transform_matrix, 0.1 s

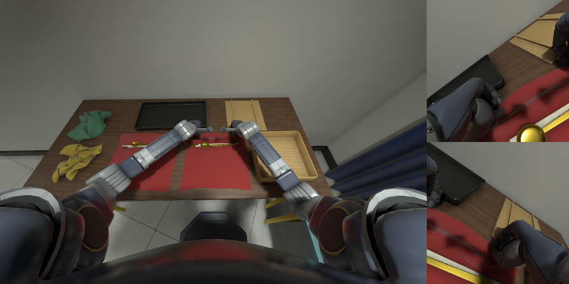R 578 -107 14, 6 10 -99, 100 0 6, 4, tips 16 39 122, 21 57 124, 4 59 124, -12 57 121, -28 59 109. L 577 82 13, 5 -10 -99, -100 1 -5, 6, tips 16 -39 121, 21 -59 124, 4 -61 124, -12 -59 121, -28 -61 109. Base. Head 0 57. Camera 103 0 674, 54 0 -84, 0 -100 0
right matrix: -0.003 0.998 0.056 0.578 0.995 -0.002 0.102 -0.107 0.102 0.056 -0.993 0.014; gripper: 0.004; thumb: 0.016 0.039 0.122; index: 0.021 0.057 0.124; middle: 0.004 0.059 0.124; ring: -0.012 0.057 0.121; little: -0.028 0.059 0.109
left matrix: -0.010 -0.999 0.048 0.577 -0.995 0.006 -0.097 0.082 0.096 -0.049 -0.994 0.013; gripper: 0.006; thumb: 0.016 -0.039 0.121; index: 0.021 -0.059 0.124; middle: 0.004 -0.061 0.124; ring: -0.012 -0.059 0.121; little: -0.028 -0.061 0.109
base: 0.000 0.000 0.000
head: 0.002 0.999

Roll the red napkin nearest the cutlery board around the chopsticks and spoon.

right matrix: -0.003 0.999 0.052 0.577 0.995 -0.002 0.102 -0.107 0.102 0.053 -0.993 0.013; gripper: 0.017; thumb: 0.015 0.031 0.124; index: 0.021 0.062 0.125; middle: 0.004 0.064 0.125; ring: -0.012 0.063 0.121; little: -0.028 0.064 0.109
left matrix: -0.010 -0.999 0.044 0.576 -0.995 0.005 -0.098 0.082 0.097 -0.044 -0.994 0.012; gripper: 0.005; thumb: 0.016 -0.040 0.121; ring: -0.012 -0.058 0.121; little: -0.027 -0.060 0.109
